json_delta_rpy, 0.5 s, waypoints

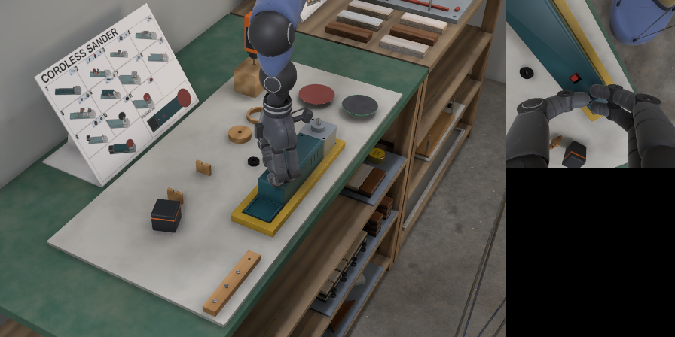R 638 -93 96, 0 0 -100, -56 83 0, 0, tips 0 -13 159, 15 8 159, -15 11 160. Base. Camera 438 1167 1158, 15 -76 -63, -98 -19 0

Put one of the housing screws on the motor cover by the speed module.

{"arm": {"position": {"x": 1.0, "y": -1.6, "z": 0.5}, "thumb": {"thumb_x": 0.0, "thumb_y": 2.0, "thumb_z": -1.1}, "index": {"index_x": 0.0, "index_y": -0.2, "index_z": 0.8}, "middle": {"middle_x": 0.0, "middle_y": -3.8, "middle_z": -1.5}}, "base": {"forward": 0.1, "left": 0.1, "turn_left": 0.0}}
